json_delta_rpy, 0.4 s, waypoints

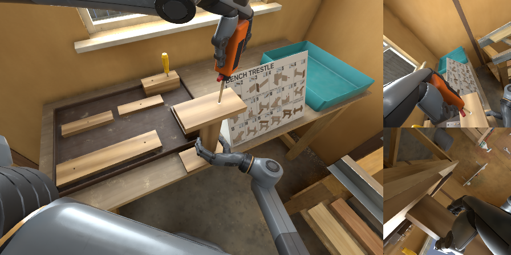R 469 59 952, 74 67 1, -67 74 -1, 63, tips 17 8 124, 27 87 125, 6 88 124, -16 88 121. L 484 46 1286, 3 -2 -100, -88 47 -3, 35, tips 21 -18 123, 26 -71 125, 6 -68 125, -14 -63 121. Base. Camera 118 21 1499, 57 17 -80, 29 -96 0

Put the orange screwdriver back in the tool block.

{"right": {"position": {"x": 0.3, "y": -0.5, "z": -3.8}, "rotation": {"roll": -0.4, "pitch": 0.3, "yaw": -0.1}, "grip": 0.50, "thumb": {"thumb_x": 5.0, "thumb_y": 47.9, "thumb_z": -13.0}, "index": {"index_x": 1.0, "index_y": -27.5, "index_z": -3.4}, "middle": {"middle_x": -2.0, "middle_y": -17.8, "middle_z": -3.0}, "ring": {"ring_x": -5.0, "ring_y": -6.7, "ring_z": 0.2}}, "left": {"position": {"x": 2.6, "y": 0.8, "z": 21.0}, "rotation": {"roll": -0.1, "pitch": 1.0, "yaw": -0.7}, "grip": 0.21, "thumb": {"thumb_x": 1.5, "thumb_y": -43.2, "thumb_z": -16.0}, "index": {"index_x": -2.0, "index_y": 28.4, "index_z": -10.2}, "middle": {"middle_x": 0.0, "middle_y": 14.8, "middle_z": -5.7}, "ring": {"ring_x": -0.5, "ring_y": 0.1, "ring_z": 0.0}}}
